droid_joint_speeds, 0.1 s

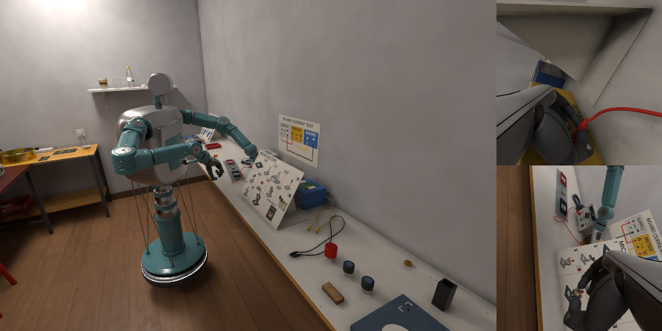R joints 73 68 -73 119 79 -48 -30, 476 -229 204, 33 -10 -94, 29 96 0, 8, tips 17 30 107, 18 63 108, 6 44 74. L joints 84 20 -117 53 87 -16 -17, 667 159 36, 29 21 -93, -59 81 0, 0, tips 18 -34 107, 19 -54 109, 7 -43 68. Torso joints 308. Base. Camera 847 -1283 698, -19 91 -36, 98 19 -4

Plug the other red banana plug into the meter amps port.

[0.00, 0.00, 0.00, 0.00, 0.00, 0.00, 0.00, 0.92, 0.000, 0.000, 0.000, 0.000, 0.000, 0.000, 0.000, 0.000, 0.000, -0.04, 0.01, 0.08, -0.06, 0.13, -0.03, -0.20, 1.00, 0.000, 0.000, 0.000, 0.000, 0.000, 0.000, 0.000, 0.000, -0.014, 0.000, 0.000, 0.000, 0.00]
